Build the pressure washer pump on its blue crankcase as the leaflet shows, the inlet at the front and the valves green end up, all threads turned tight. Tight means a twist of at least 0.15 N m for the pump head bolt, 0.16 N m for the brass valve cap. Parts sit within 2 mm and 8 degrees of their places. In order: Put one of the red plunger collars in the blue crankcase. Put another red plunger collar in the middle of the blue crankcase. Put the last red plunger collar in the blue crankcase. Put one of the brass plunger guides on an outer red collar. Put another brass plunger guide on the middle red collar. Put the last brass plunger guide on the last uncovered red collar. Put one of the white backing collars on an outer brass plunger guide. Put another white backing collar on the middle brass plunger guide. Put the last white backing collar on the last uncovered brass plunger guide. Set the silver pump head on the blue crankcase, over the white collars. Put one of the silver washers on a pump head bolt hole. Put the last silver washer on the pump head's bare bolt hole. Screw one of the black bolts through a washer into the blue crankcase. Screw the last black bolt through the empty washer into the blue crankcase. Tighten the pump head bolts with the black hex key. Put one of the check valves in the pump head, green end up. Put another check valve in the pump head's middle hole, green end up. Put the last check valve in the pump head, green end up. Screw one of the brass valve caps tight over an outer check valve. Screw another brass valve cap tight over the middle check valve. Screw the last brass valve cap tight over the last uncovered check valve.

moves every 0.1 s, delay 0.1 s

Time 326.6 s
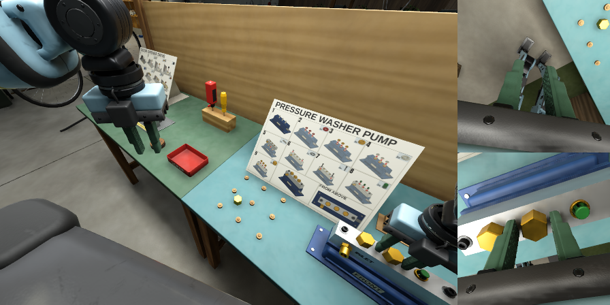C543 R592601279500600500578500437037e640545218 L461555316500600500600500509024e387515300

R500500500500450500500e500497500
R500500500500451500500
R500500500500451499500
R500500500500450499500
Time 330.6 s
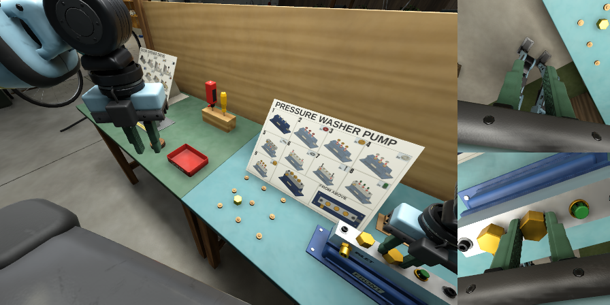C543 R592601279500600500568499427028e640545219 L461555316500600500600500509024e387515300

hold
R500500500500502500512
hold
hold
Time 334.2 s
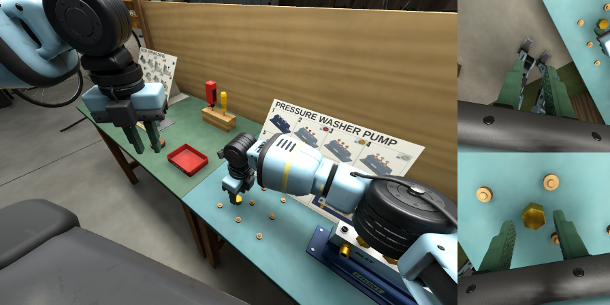C543 R511626331500600500560500580045e567557280 L461555316500600500600500509024e387515300

R500513500
R500510500
R500505500
hold
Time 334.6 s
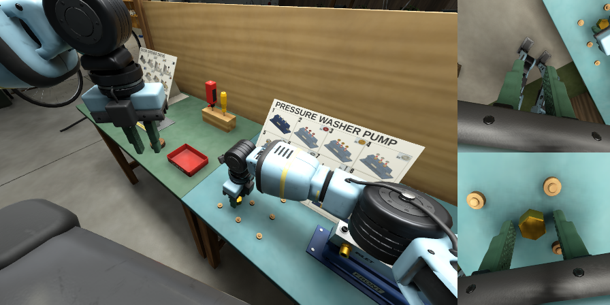C543 R511631331500600500560500580045e566560279 L461555316500600500600500509024e387515300

hold
R500500500500500500469
hold
hold
hold
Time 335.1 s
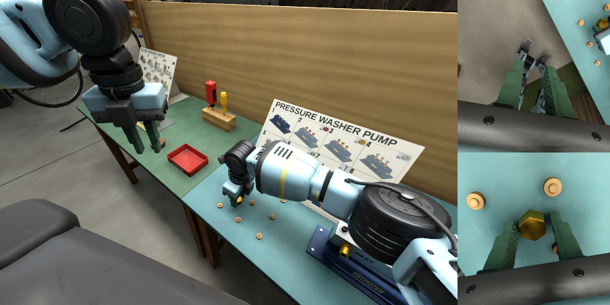C543 R511631331500600500560500580038e566560279 L461555316500600500600500509024e387515300

hold
hold
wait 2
R500491500
R502481498500497500500
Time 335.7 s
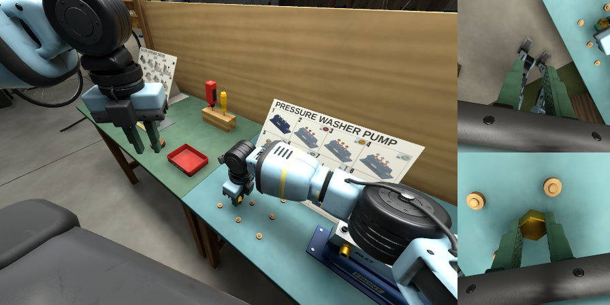C543 R511630331500600500560500580026e566560279 L461555316500600500600500509024e387515300

R508468495500490500500
R516459489500483500500e527475500
R528457482500475499500e540472496
R539461474499468499500e549475490
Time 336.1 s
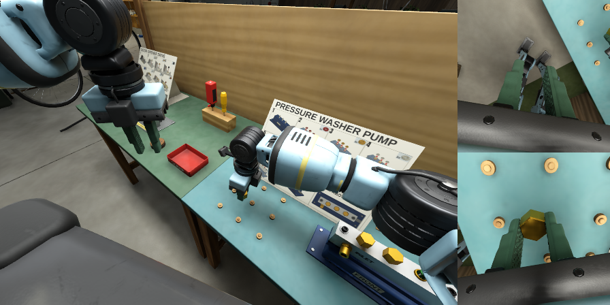C543 R515618329500600500548500588026e574553280 L461555316500600500600500509024e387515300

R546468469499465499500e554480484
R549472468500464499500e555482478
R551476466499462499500e553485473
R551475467499462499500e551485468
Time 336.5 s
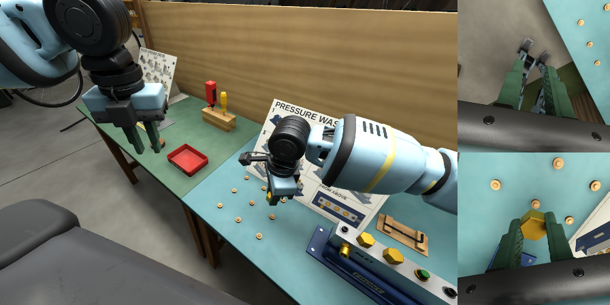C543 R536601314501600501491499600026e597543273 L461555316500600500600500509024e387515300

R550476467499462499500e548487464
R551477466499461499500e545489460
R551477466499461499500e544490454
R551479466499462500500e540493450
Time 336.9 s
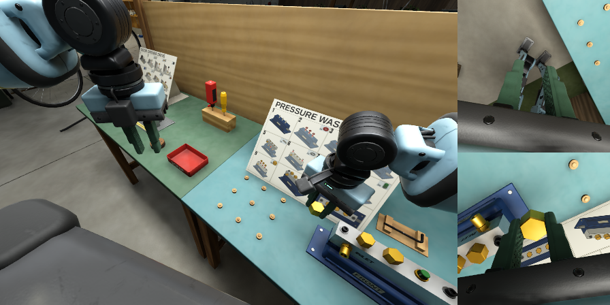C543 R559591299501600502437499578026e619537257 L461555316500600500600500509024e387515300

R552484465499461500500e537496445
R553492465499461500500e533500441
R553502465499461500500e527505439
R551511466499463500500
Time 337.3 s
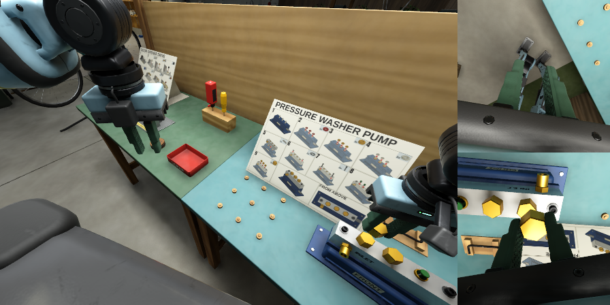C543 R582585284500600502405499530026e635536233 L461555316500600500600500509024e387515300

R544515470499467499500
R536515476499472499500
R525511484499480499500
R515507490499488500500
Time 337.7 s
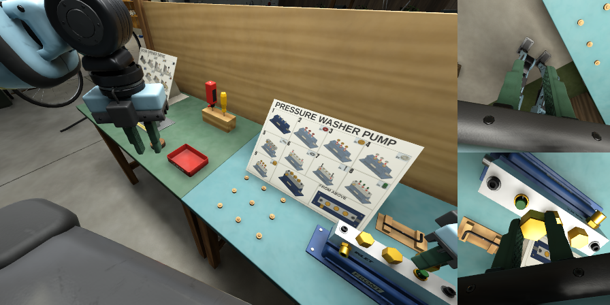C543 R600592272500600500401500484026e642540210 L461555316500600500600500509024e387515300

R506503496
R502501499500499500500
hold
hold
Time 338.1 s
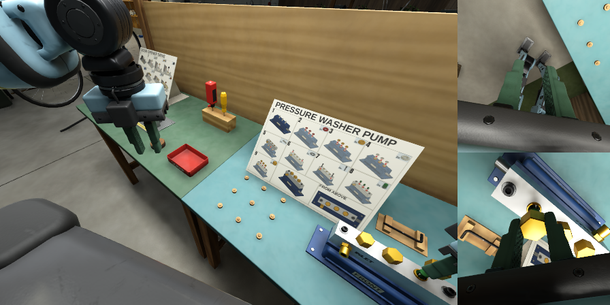C543 R602593270500600500403500476026e643541205 L461555316500600500600500509024e387515300

R499506500
R499512500
R499513500
R500511500
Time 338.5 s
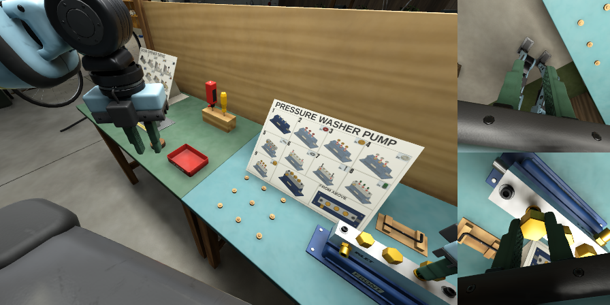C543 R602596270500600500403500477026e643542205 L461555316500600500600500509024e387515300

R500509500
R500507500
R500505500
R500504500
